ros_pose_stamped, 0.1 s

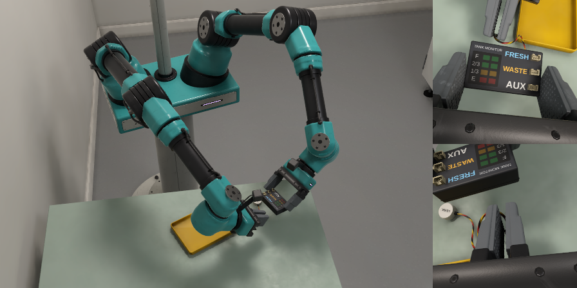R 786 40 66, -9 83 -54, 99 11 0, 7. L 754 111 96, 20 -81 -55, -97 -23 0, 79. Camera 1672 -392 1312, -68 24 -69, 35 93 -3
right_pose: {position: {x: 0.7859, y: 0.0398, z: 0.0661}, orientation: {x: -0.587, y: -0.654, z: -0.320, w: 0.355}}
right_gripper: {position: 0.0069}
left_pose: {position: {x: 0.7537, y: 0.1113, z: 0.0959}, orientation: {x: 0.691, y: -0.545, z: 0.373, w: 0.293}}
left_gripper: {position: 0.0791}

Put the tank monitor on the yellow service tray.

right_pose: {position: {x: 0.7946, y: 0.0481, z: 0.0352}, orientation: {x: -0.598, y: -0.646, z: -0.326, w: 0.346}}
right_gripper: {position: 0.0000}
left_pose: {position: {x: 0.7537, y: 0.1113, z: 0.0961}, orientation: {x: 0.691, y: -0.545, z: 0.373, w: 0.293}}
left_gripper: {position: 0.0695}
